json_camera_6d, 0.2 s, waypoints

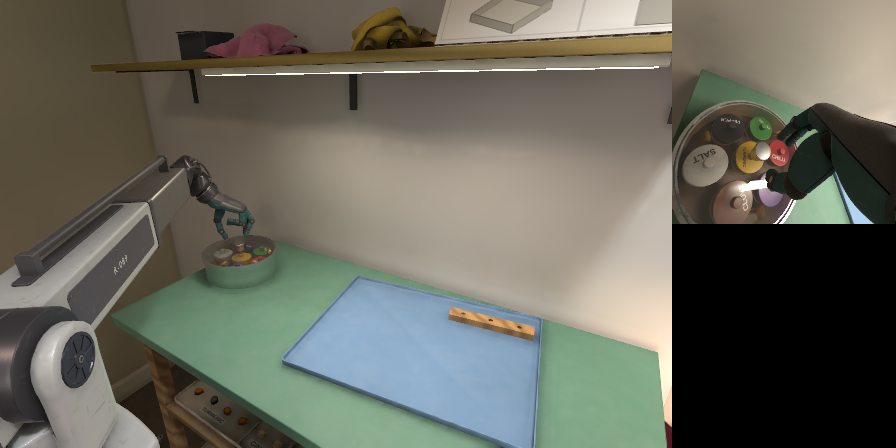R -297 27 1155, 6 95 32, 91 -18 37, 44, tips 15 17 122, 24 77 123, 6 77 123, -9 30 74, -18 31 65. Base. Camera 586, -3 -93 -38
{"arm": {"position": [-0.297, 0.027, 1.155], "rotation": [-0.409, -0.273, 0.871, 0.911, -0.181, 0.371], "gripper": 0.044, "thumb": [0.015, 0.017, 0.122], "index": [0.024, 0.077, 0.123], "middle": [0.006, 0.077, 0.123], "ring": [-0.009, 0.030, 0.074], "little": [-0.018, 0.031, 0.065]}, "base": [0.000, 0.000, 0.000]}

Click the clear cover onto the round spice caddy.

{"arm": {"position": [-0.300, -0.002, 1.109], "rotation": [-0.408, -0.270, 0.872, 0.911, -0.180, 0.371], "gripper": 0.043, "thumb": [0.015, 0.018, 0.121], "index": [0.023, 0.076, 0.123], "middle": [0.006, 0.076, 0.122], "ring": [-0.008, 0.031, 0.077], "little": [-0.018, 0.032, 0.070]}, "base": [0.000, 0.000, 0.000]}
